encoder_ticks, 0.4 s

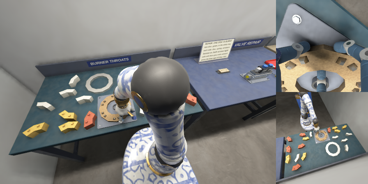R joints -62 11 -36 137 15 31 -79, 332 155 22, 4 5 -100, -6 100 5, 54, tips 0 -32 144, 26 16 145, -38 20 147. Torso joints 485. Base. Camera 13 134 654, 61 -14 -78, -22 -98 0
1340,2173,1641,3612,2221,2400,1149,54,0,-32,144,26,16,145,-38,20,147,485,0,0,2048

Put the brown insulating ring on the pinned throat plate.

1343,2175,1644,3615,2227,2394,1142,84,0,-51,147,44,26,146,-43,25,147,485,0,0,2048
